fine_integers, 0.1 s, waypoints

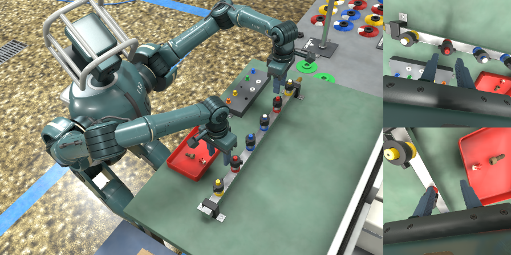R 444 28 103, 1 -1 -100, -99 15 -1, 51. L 493 343 167, 0 0 -100, 1 -100 0, 34. Base. Camera 828 -512 986, -44 50 -74, 82 56 -11
44409,2803,10270,20490,-23805,156,5063,49281,34348,16729,-31392,-205,10,3395,0,0,0

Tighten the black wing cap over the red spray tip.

43943,5594,10251,19788,-24406,150,5034,49248,34377,16752,-31396,-207,88,3395,-3,-4,-2
